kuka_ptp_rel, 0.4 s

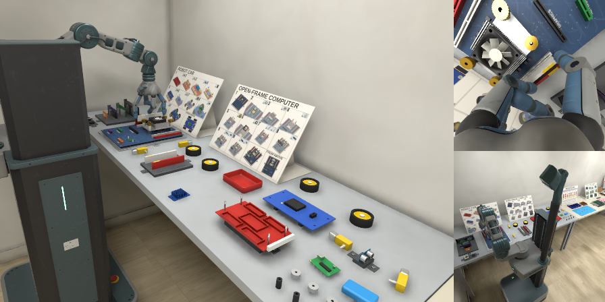R joints 4 86 51 66 0 63 -89, 231 -508 78, 0 0 -100, 100 0 0, 0, tips 0 8 146, 74 0 161, 0 -22 99, -73 0 161. Torso joints 589. Base. Camera -1248 165 558, 73 -57 -39, -60 -80 5

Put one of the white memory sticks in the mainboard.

PTP_REL {A1 -0.22, A2 0.19, A3 0.42, A4 0.34, A5 0.03, A6 -0.78, A7 -0.52}
